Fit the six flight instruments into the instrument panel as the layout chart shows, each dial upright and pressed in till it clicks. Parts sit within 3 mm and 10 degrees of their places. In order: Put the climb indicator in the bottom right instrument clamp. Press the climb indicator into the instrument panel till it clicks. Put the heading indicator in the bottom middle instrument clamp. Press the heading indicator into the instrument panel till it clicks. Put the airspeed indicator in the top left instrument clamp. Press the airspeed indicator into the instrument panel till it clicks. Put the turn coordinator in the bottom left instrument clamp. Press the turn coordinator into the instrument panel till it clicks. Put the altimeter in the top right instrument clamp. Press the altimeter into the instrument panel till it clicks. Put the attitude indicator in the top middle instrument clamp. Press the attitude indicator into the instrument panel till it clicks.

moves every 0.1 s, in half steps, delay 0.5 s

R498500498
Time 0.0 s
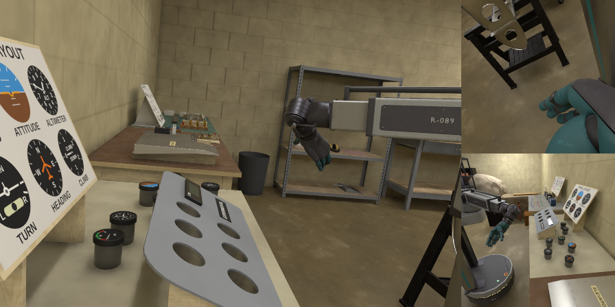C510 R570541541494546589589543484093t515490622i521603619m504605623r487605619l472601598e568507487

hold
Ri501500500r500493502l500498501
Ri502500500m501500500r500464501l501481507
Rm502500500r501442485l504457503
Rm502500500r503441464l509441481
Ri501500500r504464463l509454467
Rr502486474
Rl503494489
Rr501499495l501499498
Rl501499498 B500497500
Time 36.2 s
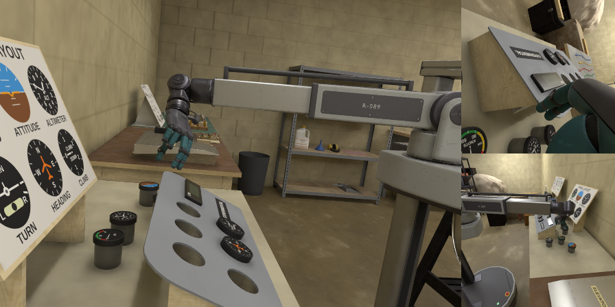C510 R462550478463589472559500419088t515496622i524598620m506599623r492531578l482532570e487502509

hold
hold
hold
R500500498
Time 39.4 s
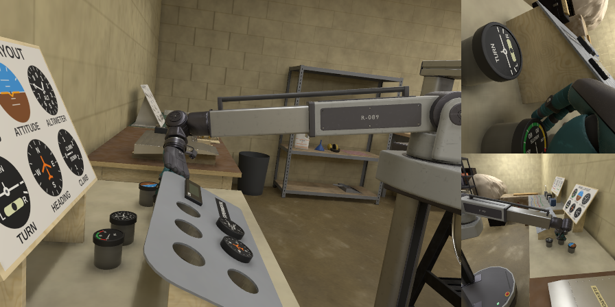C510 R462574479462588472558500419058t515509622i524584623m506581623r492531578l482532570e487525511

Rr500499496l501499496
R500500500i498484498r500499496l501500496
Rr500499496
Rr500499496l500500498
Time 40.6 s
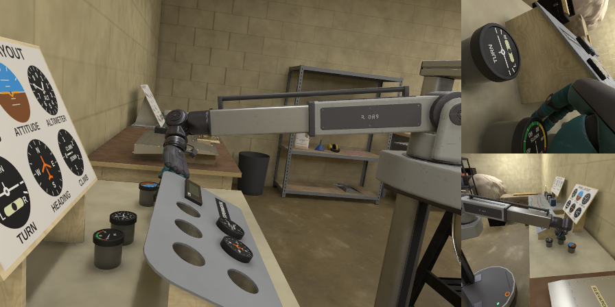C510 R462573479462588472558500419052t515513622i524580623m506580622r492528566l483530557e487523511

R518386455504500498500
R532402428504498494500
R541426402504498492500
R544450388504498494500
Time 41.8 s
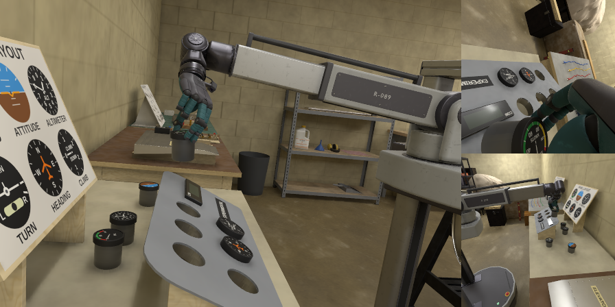C510 R475524449466591477559502420052t515513622i524580623m506580622r492528564l483531556e499480479

R538522378493498520500
R534524380493498524500
R530528379491496528500
R528534383490496530500
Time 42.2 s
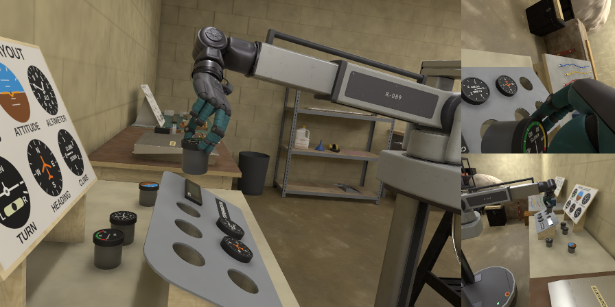C510 R486525419462589477560506420052t515513622i524580623m506580622r492528564l483531556e510481457

R523536397490498530500
R514536417490498530500
R505530442493498524500
R500524470495498516500
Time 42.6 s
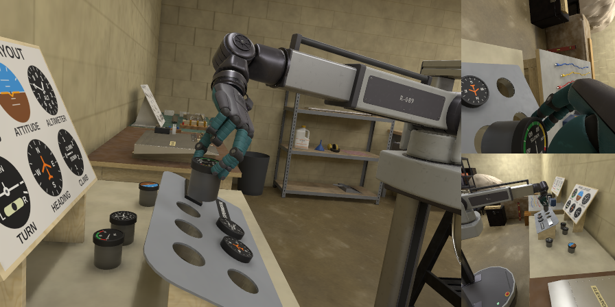C510 R494528396452584474560510421052t515513622i524580623m506580622r492528564l483531556e522486436

R497514488497498510500
R496506500
hold
hold
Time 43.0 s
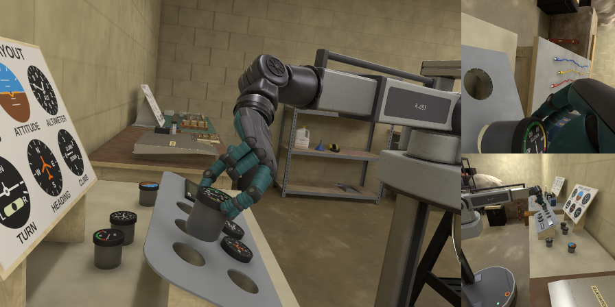C510 R499536370435569468558519421052t516513622i524580623m506580622r492528564l483531556e534495420

hold
hold
hold
R496500504
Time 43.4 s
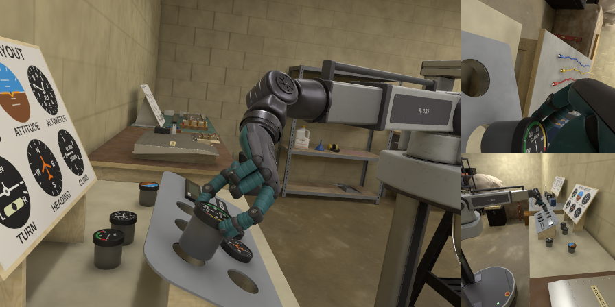C510 R499539365430563466558522421052t516513622i524580623m506580622r492528564l483531556e536499417

hold
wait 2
R498502508498500504500
R497506512498498508500
R497506510
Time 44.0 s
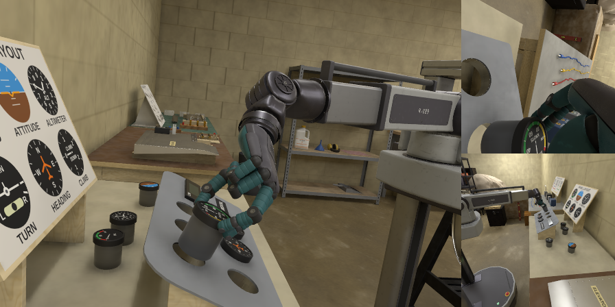C510 R498539366430563466558522421052t516513622i524580623m506580622r492528564l483531556e536499417

R496506504
R496508502
R494508502
R494508502
R494508500
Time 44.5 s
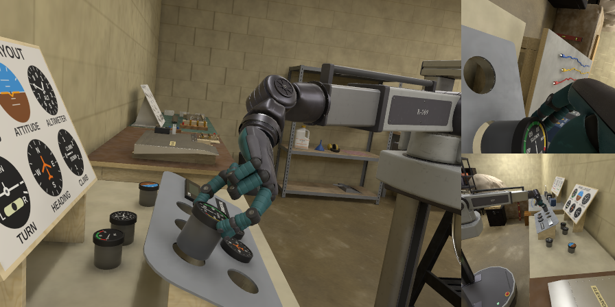C510 R498540367428560465558523422052t516513622i524580623m506580622r492528564l483531556e537500419

R496508500
R496508500
hold
hold
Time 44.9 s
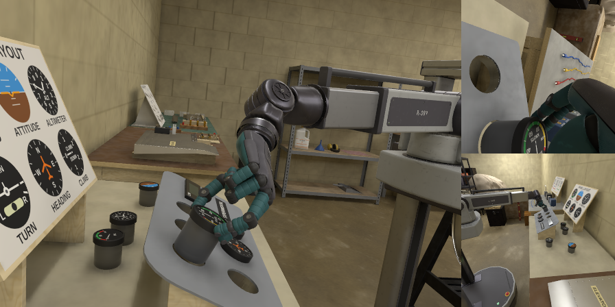C510 R497541367428560465558523422052t516513622i524580623m506580622r492528564l483531556e536502419

hold
R494508502
R488520501
R486526499
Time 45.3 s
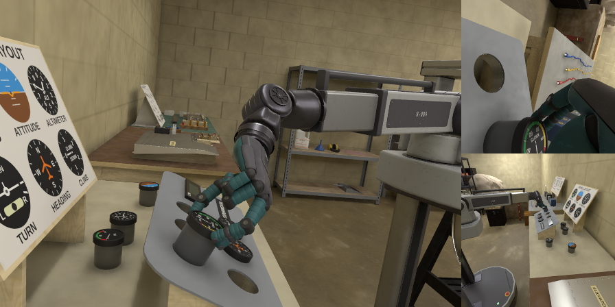C510 R497543367428560465558523422052t516513622i524580623m506580622r492528564l483531556e535504419

R488524499
R492518500
R494512502
hold
Rt500529492
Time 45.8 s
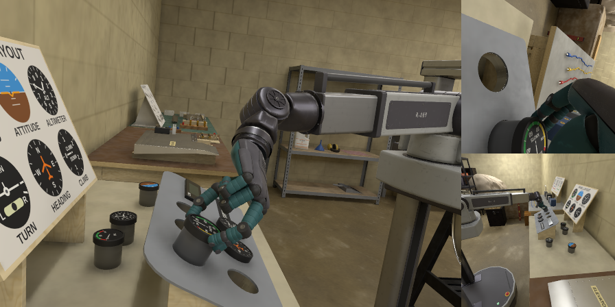C510 R495545367428560465558523422052t516513622i524581623m506580622r492528564l483531556e534505419

hold
hold
R498500500t500515498i499491500m500492499r500500499
R496502500t501500500i500501500m500499500r500500501
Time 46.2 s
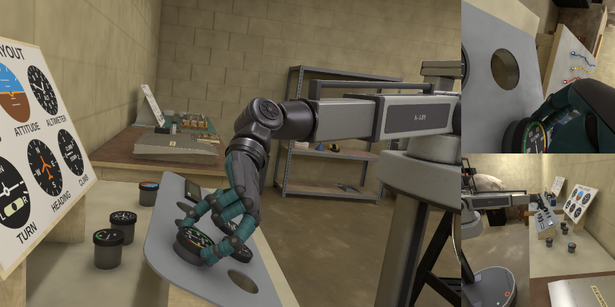C510 R494550367428560465558523422052t516513622i524581623m506580622r492528564l483531556e532509418

Rt501499500m500501500r499500500
R498502502r500500499
R500500502t499500500i500501500m500501500r500500499
R500498502t499499500
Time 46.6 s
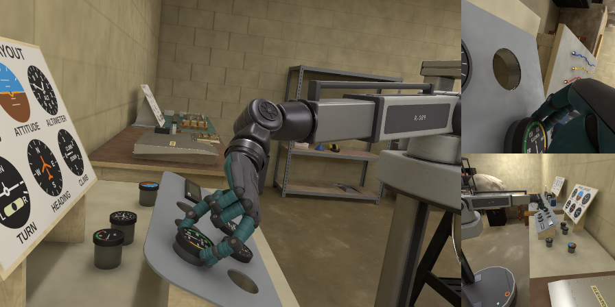C510 R494550367428560465558523422052t515513622i524581623m506580623r492528564l483531556e532509418

R502494502t499495500i500504500m500504500r500500501l500500501
R502492502i500506500m500506500r499501505l500500506
R506488500504502500500i500504500r499501506l500499507
R506482502508504498500t500499499l499501508
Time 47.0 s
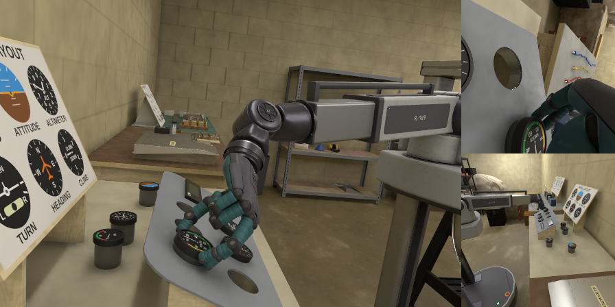C510 R493550367428560465558523422056t516511623i524583623m506582623r492528565l483530557e532510418

R497478514510506503500r500501503
R487480527512506507500r500501503
R478490529510504507500r500501503l500501502
R477498523506502504500r500501503l500501502
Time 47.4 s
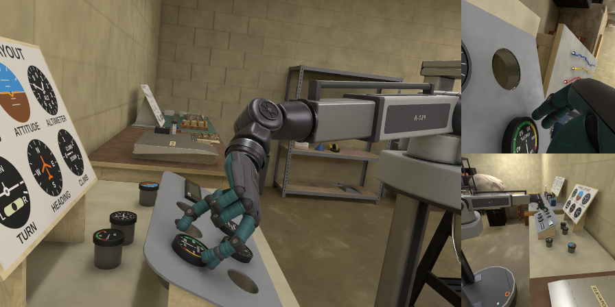C510 R494549367428560465558523422064t515507623i524587623m507586623r492528567l483530558e532509418

R481510513r500501503l500501502
R488516505l500501504
R492512502
Ri501500500
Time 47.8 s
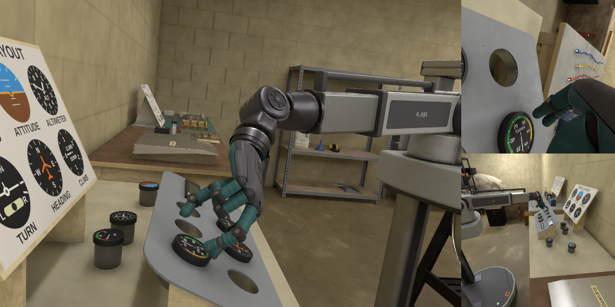C510 R493546370426561472554530421067t515507622i524589623m507588623r492530573l482531566e534504418

R492508500502502502500
Ri502500500
Ri503500500
Rt500497500i503503499m500503500
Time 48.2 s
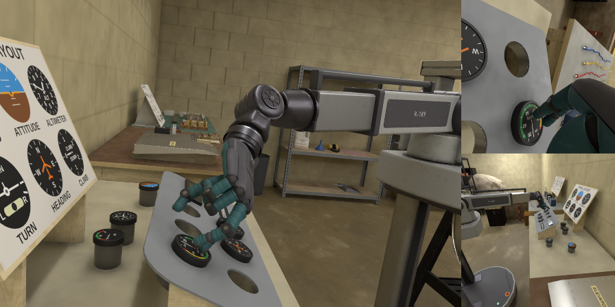C510 R490546373424560474553533422067t515507622i523589623m507588623r492531577l482532568e532504419

R496502504502502500500t500494500i503507498m500507500
R499494512504504496500t500491500i504511497m500510500
R502480536505506486500t500492500i503511498
R505468564505510476500i500506499
R503468596506518466500i498500500
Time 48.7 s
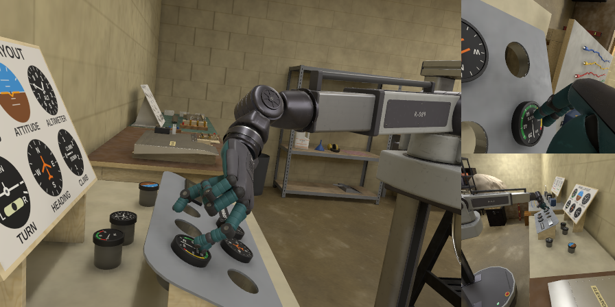C510 R490546373424560473553532422067t515506622i522589623m507588623r492531578l482532570e532504420

R498472618504524460500i498498501
R493478632504528460500
R491484636504530466500
R491490636501532472500i500499500
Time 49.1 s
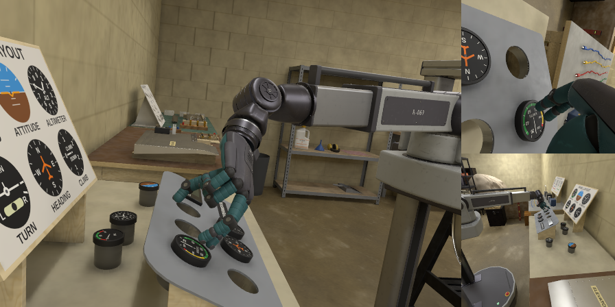C510 R491544378428566477553530421087t515497622i526600620m507598623r492531578l482532570e531502422

R491494640501532476500
R491498638501532482500
R491502636501534486500
R491508636498534492500
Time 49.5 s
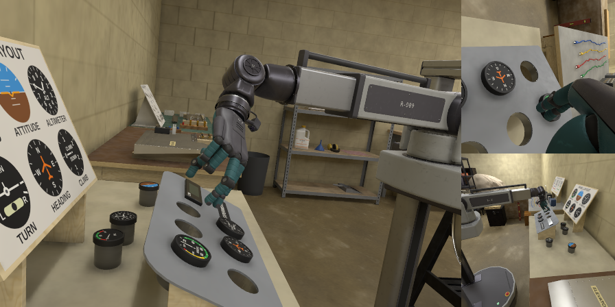C510 R491539403445583490545520413088t515496622i524599621m507599623r492531578l482532570e526493438

R491514634496534496500
R491520630496534502500
R493526628494534506500
R494538626491536510500
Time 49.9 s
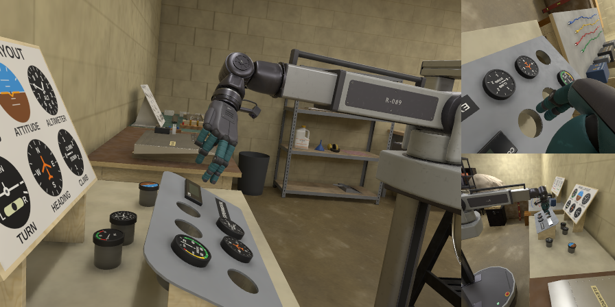C510 R490538433457590501527514405087t515496622i524598621m507599623r492531578l482532570e524490461

R494550618491538512500
R495564598491538510500
R494572574494536508500
R496570542496526502500
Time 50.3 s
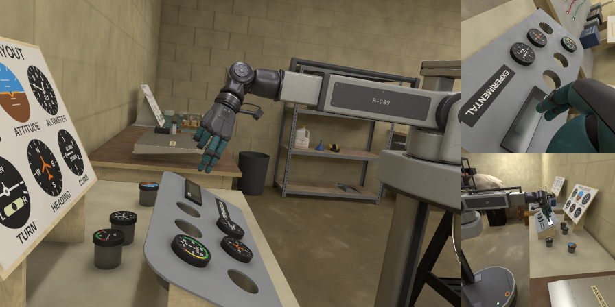C510 R488541461459591508503509400087t515496622i524598621m507599623r492531578l482532570e528493483

R499562518498516500500
R498546504
R498526500
R500512498
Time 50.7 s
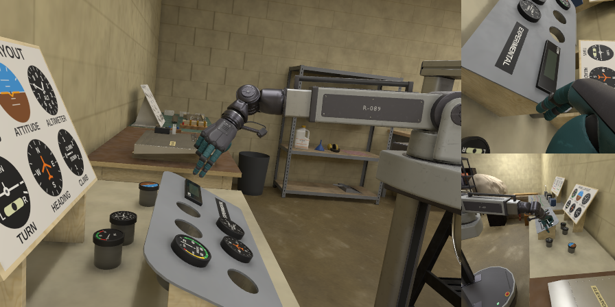C510 R487553483456589512476501403087t515496622i524598621m507599623r492531578l482532570e536503501

hold
hold
R498500500
hold
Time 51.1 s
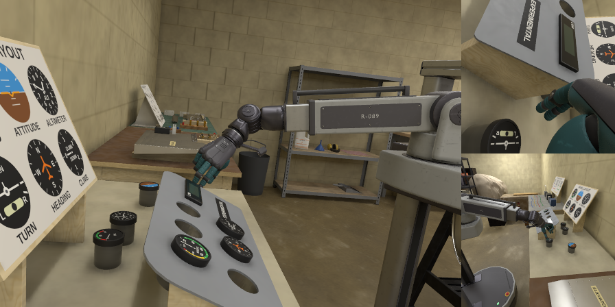C510 R487563487457589514467499406087t515496622i524598621m507599623r492531578l482532570e538514504

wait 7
R502512498t500502500i500488502m500499500
R504522498t500505500i500483502m500495500
R504532498t500508500i500483502m500492500
R502536498t500510500m500490500
R500532498t500511500i500494500m500490500
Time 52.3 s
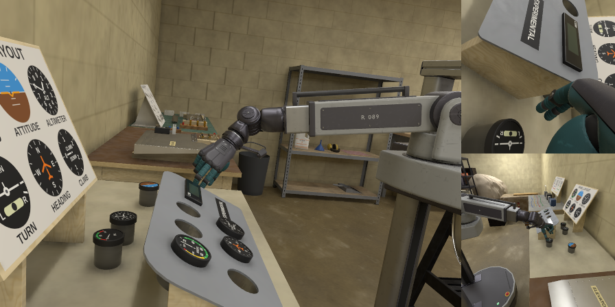C510 R487565487457589515467500406087t515496622i524598621m507599623r492531578l482532570e539515504

R500522500t500510500i500501500m500489500
Rt500508500m500489500
Rt500501500i500496500m500499500
Rt501511499i499489499m500495499r500499497l501499498
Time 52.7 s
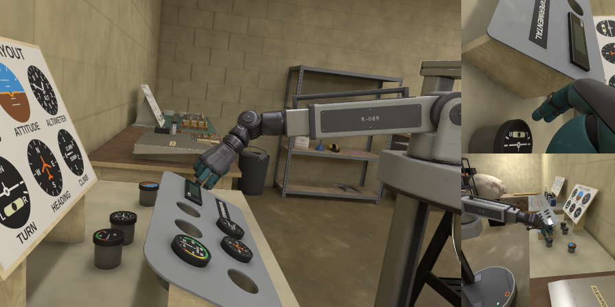C510 R487568487457589515467499406076t515500622i524585623m507595623r492531578l482532570e539519504

Rt502523496i499485498m499489497r500499496l502499496
Rt503528495i499484498m499487497r500499496
Rt503530493i498480497m500484496r500499496l502499496
Rt503531492m500484496r500499496l501499496
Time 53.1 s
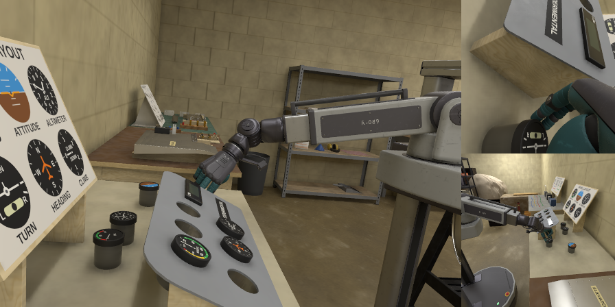C510 R488573487457589515467499406055t515511622i524581623m506581623r492531578l482532570e539522504

Rr500499496l501499496
Rr500499496l501500496
Rr500499496l501500497
R496502498i498480497r500499496l500500497
Rr500499496
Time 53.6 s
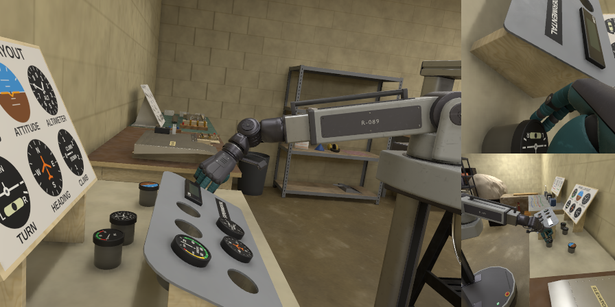C510 R488573487457589515467500406052t515512622i524578623m506579623r492530574l483531566e539522504

hold
R496504496r500500497l500501499
hold
hold
hold
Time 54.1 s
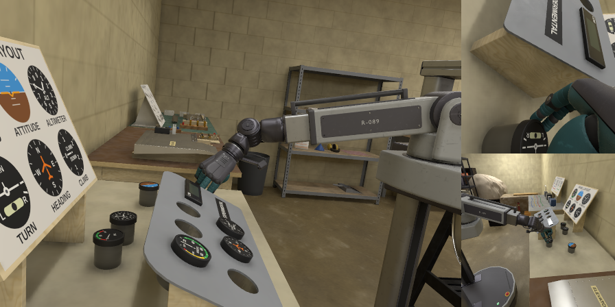C510 R488573487457589515467500406052t515512623i524578623m506579623r492528569l484530560e539522504

R498496498r499501498l501500500
R498486498
R498468500
R500450498500500498500
R502434492502498498500
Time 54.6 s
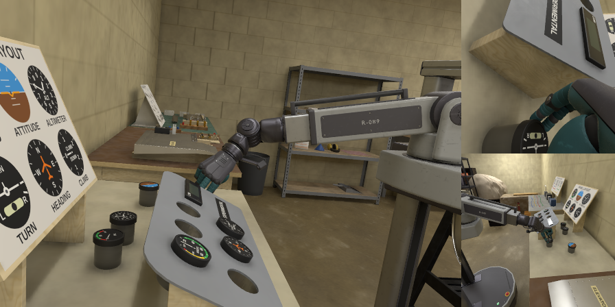C510 R488573487457589515467500406052t514512623i524578623m506579623r492528565l483531557e539522504

R505424482502494496500
R514420463502488494500
R523422441504482492500
R532428418505472490500
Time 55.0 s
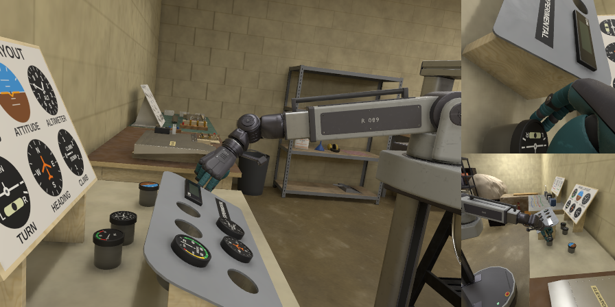C510 R488569487457589515467500406052t515512623i524578623m506579623r492529564l483531557e539520504

R537434400505466490500
R540444388502464492500
R540456384502462496500
R540466382500460498500
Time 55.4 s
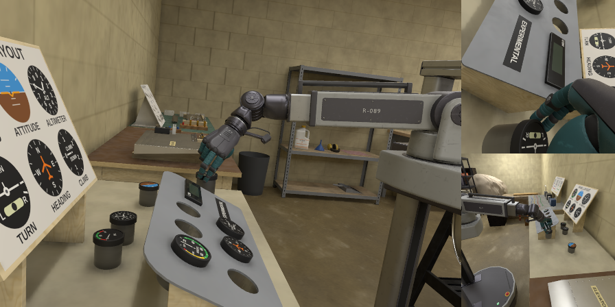C510 R490553481459590514473503404052t516512623i524578623m506579623r492529564l483531557e539506501

R540472378498458500500
R538480378496458502500
R536488376496458506500
R536496378495458510500
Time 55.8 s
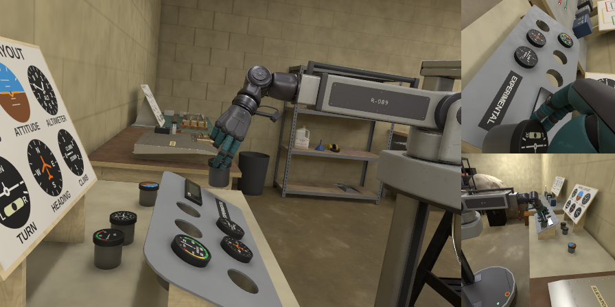C510 R499540460462592508496507400052t516512623i524578623m506579623r492529564l483531557e540493487

R534500378495458512500
R530506379495458514500
R528512379495458518500
R528520377495458522500
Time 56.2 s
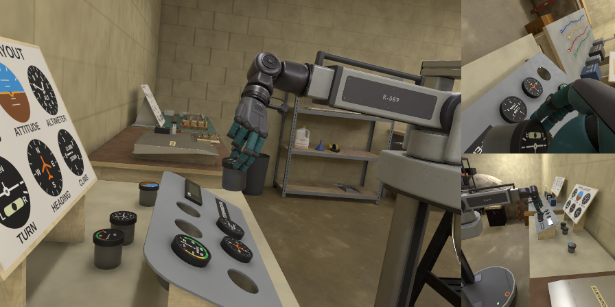C510 R507534434460591496526507404052t516512623i524578623m506579623r492529564l483531557e541488470

R524526377497458524500
R520534381499458528500
R516540389498460532500
R507546410499468528500
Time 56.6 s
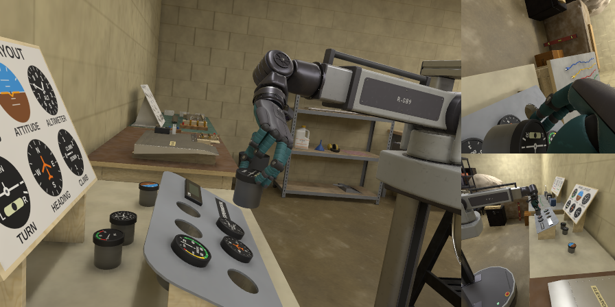C510 R515535408454587482553510415052t516512623i524578623m506579623r492529564l483531557e542489451

R500546430499474524500
R494536460499482516500
R493524482500490508500
R496514496
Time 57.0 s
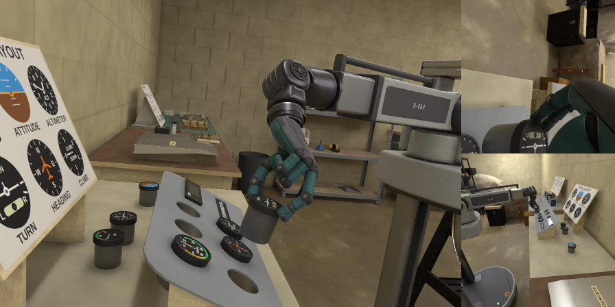C510 R520540382447578466572521434052t516512623i524578623m506579623r492529564l483531557e544494431

hold
hold
hold
hold
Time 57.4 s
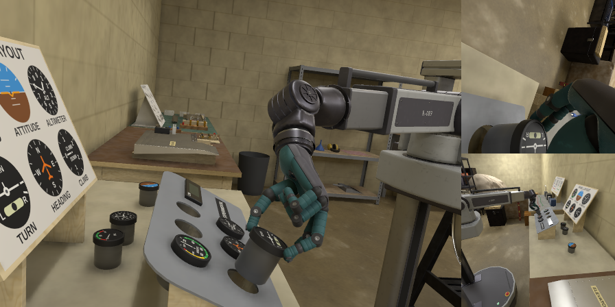C510 R519548369442569457578533447052t516512623i524578623m506579623r492529564l483531557e545501418

hold
R498498504
R500496504
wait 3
R496502506502498502500i497479497m500485497
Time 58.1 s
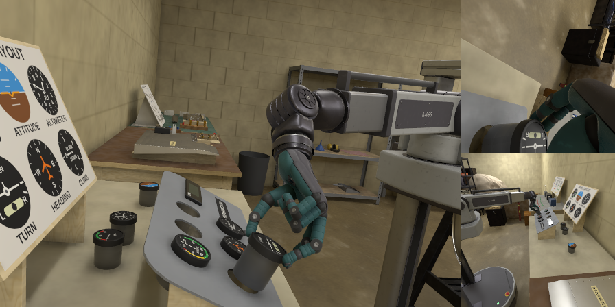C510 R519549369442569457579533448052t516512623i524578623m506579623r492529564l483531557e545503417

R493504512504498504500
hold
R496502504
R496506502
R494508502
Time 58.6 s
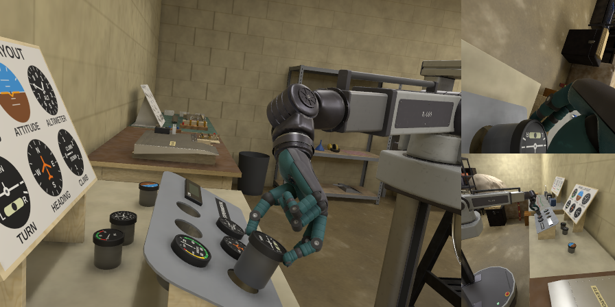C510 R520549369442569457579533448052t516512623i524578623m506579623r492529564l483531557e545502418

R494508502
R494508502
R494508500
R494508500t501531491
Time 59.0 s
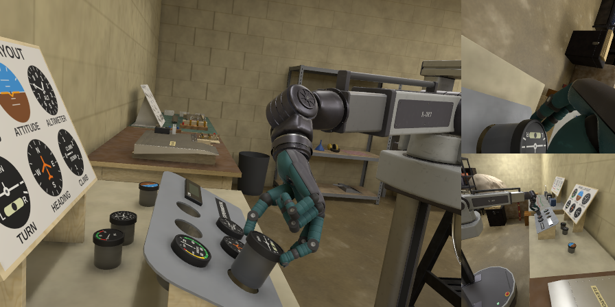C510 R519550370441569457578535449052t516513623i524579623m506580623r492529564l483531557e545503418

hold
hold
hold
R494510502
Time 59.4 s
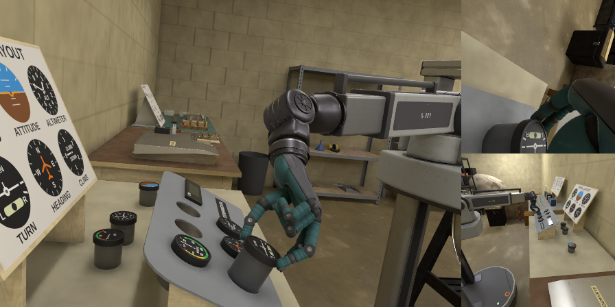C510 R518552370441569457578535449052t516513623i524579623m506580623r492529564l483531557e544504418

R490522501
R486526499
R486524499
R490520499
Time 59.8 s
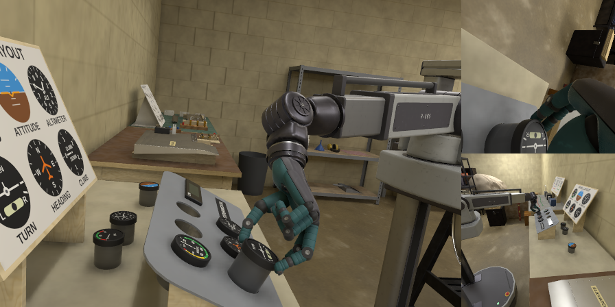C510 R517553370441569457578535449052t515513623i524579623m506580623r492529564l483531557e544505418

R494514502
R496506502
hold
R498498500
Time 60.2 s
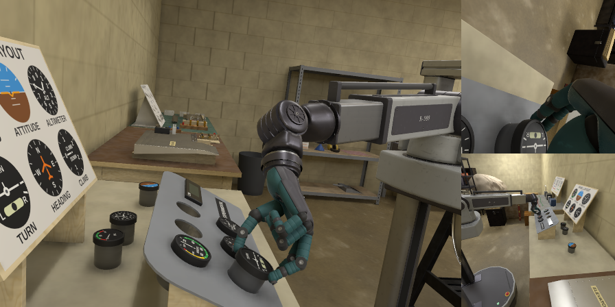C510 R515557370441569457578535449052t515513623i524579623m506580623r492529564l483531557e542509418

hold
hold
hold
R498500502t500516497i499489499m500492498r500500499
